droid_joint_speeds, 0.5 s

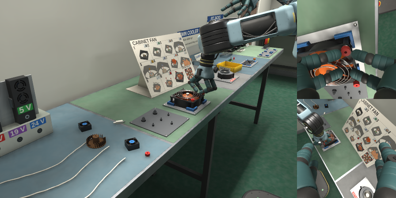R joints 48 75 -23 135 97 -62 89, 433 -147 387, 50 63 -60, 82 -56 9, 112, tips 19 -66 131, 19 66 131, -19 66 131, -19 -66 131. L joints 73 35 -97 101 -112 83 -125, 440 130 52, 4 13 -99, -97 26 0, 14, tips 19 15 109, 19 -15 109, -19 -14 108, -19 14 108. Torso joints 782. Base. Camera 25 1089 462, 55 -74 -39, -80 -60 0

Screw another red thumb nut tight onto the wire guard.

[0.00, 0.00, 0.00, 0.00, 0.00, 0.00, 0.00, 0.00, 0.000, 0.000, 0.000, 0.000, 0.000, 0.000, 0.000, 0.000, 0.000, 0.000, 0.000, 0.000, -0.21, 0.00, 0.27, -0.08, 0.15, 0.12, 2.06, 0.88, 0.000, 0.000, 0.000, 0.000, 0.000, 0.000, 0.000, 0.000, 0.000, 0.000, 0.000, 0.000, 0.000, 0.000, 0.000, 0.000]
